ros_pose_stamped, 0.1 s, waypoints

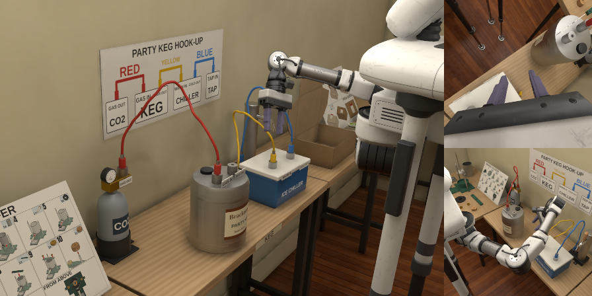R 636 -95 293, -28 39 -87, 29 90 31, 44. Base. Camera -234 1215 828, 59 -72 -36, -76 -65 4
pose: {position: {x: 0.6357, y: -0.0952, z: 0.2928}, orientation: {x: -0.118, y: -0.961, z: -0.184, w: 0.170}}
gripper: {position: 0.0444}
base: {forward: 0.0000, left: 0.0000, turn_left: 0.000}

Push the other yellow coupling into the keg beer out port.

pose: {position: {x: 0.6663, y: -0.0701, z: 0.2736}, orientation: {x: 0.071, y: -0.976, z: -0.112, w: 0.170}}
base: {forward: -0.0004, left: 0.0000, turn_left: 0.000}
